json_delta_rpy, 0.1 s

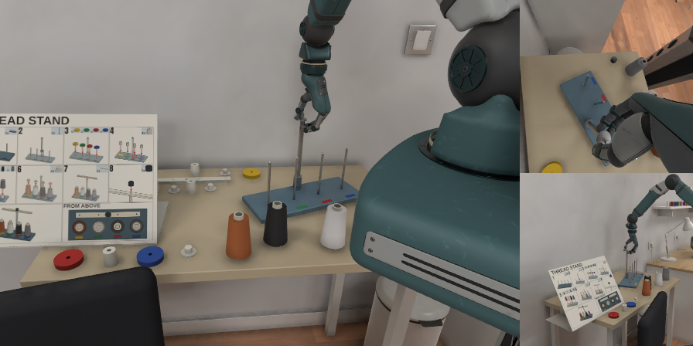R 503 -323 1004, 59 -10 -80, -79 14 -60, 17, tips 14 30 124, 24 61 125, 6 63 124. Base. Camera 22 497 1309, 54 -72 -44, -79 -61 3

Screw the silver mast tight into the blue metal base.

{"arm": {"position": {"x": -0.4, "y": 0.3, "z": -0.2}, "rotation": {"roll": 0.1, "pitch": 0.1, "yaw": -3.7}, "grip": 0.02, "thumb": {"thumb_x": -0.2, "thumb_y": -2.4, "thumb_z": 1.2}, "index": {"index_x": -0.2, "index_y": 1.3, "index_z": 0.3}, "middle": {"middle_x": -0.1, "middle_y": 1.1, "middle_z": 0.4}}}
